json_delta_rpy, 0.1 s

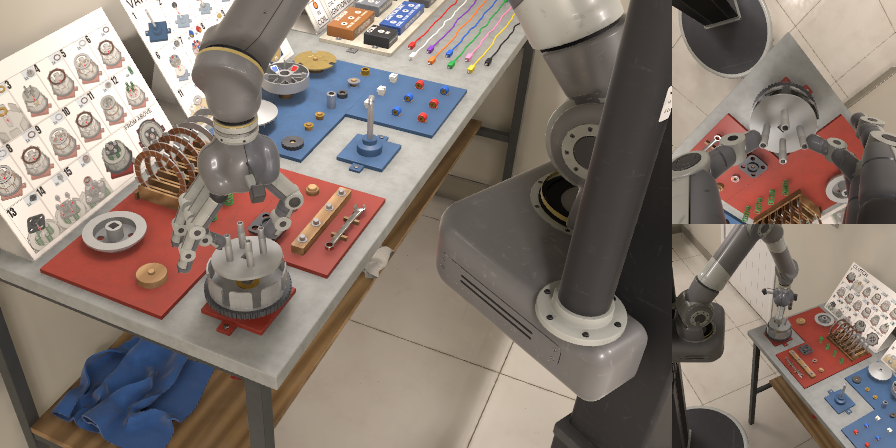R 431 284 135, 0 0 -100, 28 96 0, 56, tips 0 -41 167, 30 95 176, 0 39 169, -30 95 176. Base. Camera -388 689 862, 65 -45 -61, -57 -82 1

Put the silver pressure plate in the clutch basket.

{"arm": {"position": {"x": -1.5, "y": -0.1, "z": -0.3}, "rotation": {"roll": 0.0, "pitch": -1.3, "yaw": 0.0}, "grip": 0.27}}
